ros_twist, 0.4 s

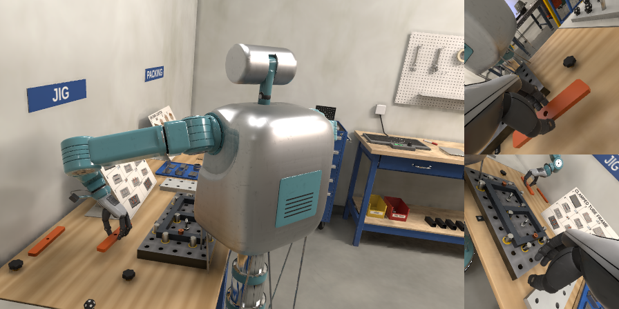R 382 -219 168, 0 0 -100, 34 94 0, 27, tips 15 26 124, 24 68 125, 6 68 125. L 302 368 67, 0 0 -100, 77 64 1, 25, tips 15 -27 124, 24 -67 126, 7 -67 125. Base. Camera -749 749 733, 74 -60 -30, -61 -79 10

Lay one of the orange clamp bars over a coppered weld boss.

right_twist: {linear: {x: 0.000, y: 0.000, z: 0.000}, angular: {x: 0.00, y: 0.00, z: 0.00}}
right_gripper: {position: 0.027}
right_thumb: {thumb_x: 0.000, thumb_y: 0.000, thumb_z: 0.000}
right_index: {index_x: 0.000, index_y: 0.000, index_z: 0.000}
right_middle: {middle_x: 0.000, middle_y: 0.000, middle_z: 0.000}
left_twist: {linear: {x: 0.019, y: -0.108, z: 0.118}, angular: {x: 0.00, y: 0.01, z: 0.50}}
left_gripper: {position: 0.010}
left_thumb: {thumb_x: 0.000, thumb_y: 0.000, thumb_z: 0.000}
left_index: {index_x: 0.000, index_y: 0.000, index_z: 0.000}
left_middle: {middle_x: 0.000, middle_y: 0.000, middle_z: 0.000}
cmd_vel: {linear: {x: 0.000, y: 0.000}, angular: {z: 0.000}}
